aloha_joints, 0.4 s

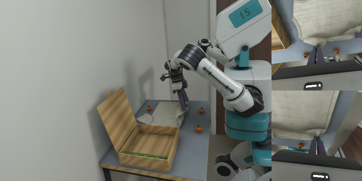R joints 124 29 -123 96 -45 87 49, 381 -150 50, -35 -1 -94, 6 -100 -1, 5. L joints 139 17 -124 104 -37 73 65, 352 61 93, -15 -1 -99, 5 -100 0, 5. Torso joints 195. Base. Camera 120 1075 609, 43 -83 -34, -90 -41 -14
[2.432, 0.293, -2.156, 1.821, -0.640, 1.274, 1.129, 0.04, 2.157, 0.501, -2.138, 1.676, -0.788, 1.517, 0.849, 0.04, 0.195, 0.000, 0.000, 0.000]

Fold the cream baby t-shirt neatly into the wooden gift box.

[2.354, 0.273, -2.161, 1.661, -0.624, 1.370, 1.039, 0.05, 2.093, 0.438, -2.135, 1.519, -0.742, 1.617, 0.782, 0.05, 0.195, 0.000, 0.000, 0.000]
